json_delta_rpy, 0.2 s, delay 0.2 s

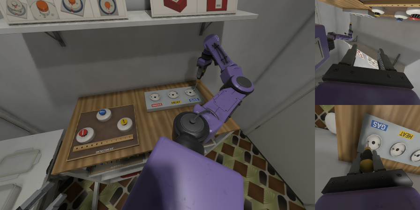R 118 -801 216, 1 -1 -100, 43 90 0, 30. L 396 81 194, 0 -100 -6, 100 0 -1, 60. Base. Head -62 49. Camera 86 -68 648, 30 -58 -75, -89 -46 0

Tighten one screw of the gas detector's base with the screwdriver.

{"right": {"position": {"x": -0.6, "y": 1.7, "z": -0.1}, "rotation": {"roll": -0.1, "pitch": 0.2, "yaw": -19.1}, "grip": 0.22}}
